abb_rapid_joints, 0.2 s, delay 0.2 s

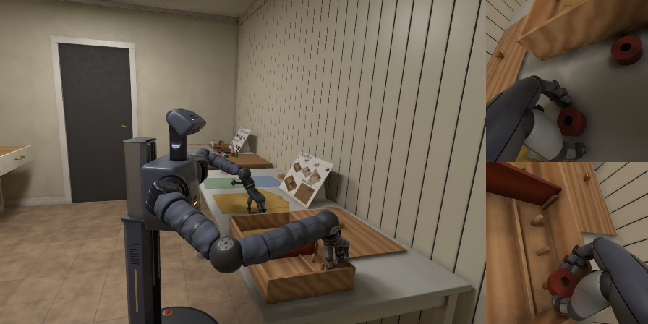R joints 72 41 -61 74 90 -69 -46, 656 -217 66, 16 -6 -98, 37 93 0, 38, tips 16 20 124, 24 73 126, 6 73 125, -10 43 56, -22 42 51. L joints 86 101 -100 134 86 -43 -8, 363 325 17, 0 0 -100, -78 63 0, 64, tips 15 -8 124, 23 -86 125, 6 -87 125, -10 -40 66, -22 -39 60. Torso joints 570. Base. Camera 414 -1128 605, -8 97 -21, 99 9 4
T_ROB_R: MoveAbsJ [72.1,41.3,-60.7,74.0,90.1,-68.5,-45.9], vmax, fine, tool0;
T_ROB_R: g_MoveTo 37.5;
T_ROB_R: Set_thumb [15.6,20.3,124.1];
T_ROB_R: Set_index [23.8,72.8,125.6];
T_ROB_R: Set_middle [6.3,72.8,124.7];
T_ROB_R: Set_ring [-9.9,43.4,55.7];
T_ROB_R: Set_little [-21.9,42.0,51.0];
T_ROB_L: MoveAbsJ [86.0,101.0,-99.6,133.6,86.1,-43.0,-7.9], vmax, fine, tool0;
T_ROB_L: g_MoveTo 63.7;
T_ROB_L: Set_thumb [15.0,-7.6,124.1];
T_ROB_L: Set_index [23.3,-85.8,125.2];
T_ROB_L: Set_middle [6.1,-86.7,124.9];
T_ROB_L: Set_ring [-9.9,-40.2,66.3];
T_ROB_L: Set_little [-21.6,-39.0,60.0];
Set_torso [570.4];
Set_base [0.0,0.0,0.0];

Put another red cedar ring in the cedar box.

T_ROB_R: MoveAbsJ [71.7,41.2,-60.7,73.8,90.0,-68.1,-46.2], vmax, fine, tool0;
T_ROB_R: g_MoveTo 23.0;
T_ROB_R: Set_thumb [16.7,27.2,123.1];
T_ROB_R: Set_index [23.7,68.9,125.3];
T_ROB_R: Set_middle [6.3,69.8,124.7];
T_ROB_R: Set_ring [-10.1,43.7,55.5];
T_ROB_R: Set_little [-21.4,41.7,51.2];
T_ROB_L: g_MoveTo 40.2;
T_ROB_L: Set_thumb [15.0,-16.7,124.2];
T_ROB_L: Set_index [23.4,-75.1,125.3];
T_ROB_L: Set_middle [7.1,-77.6,125.0];
T_ROB_L: Set_ring [-9.9,-40.2,66.4];
T_ROB_L: Set_little [-21.4,-39.0,60.0];
